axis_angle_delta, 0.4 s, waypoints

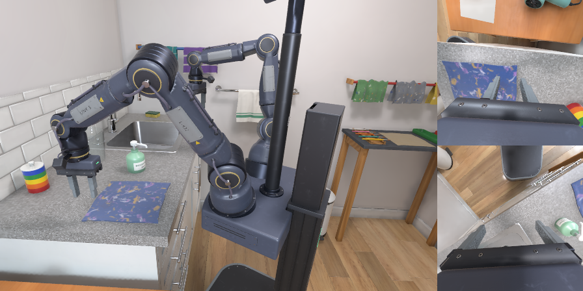R 429 -170 1154, 0 0 -100, 0 100 0, 110. L 429 424 1011, -1 0 -100, 88 47 -1, 44. Base. Camera -231 779 1451, 45 -80 -39, -87 -50 3

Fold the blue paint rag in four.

right position: 0.0 0.0 0.0; rotation: 0.59 -0.80 0.00 0.1
left position: 4.0 -4.5 0.0; rotation: 0.00 -0.12 -0.99 4.6
base: -0.8 0.8 4.4
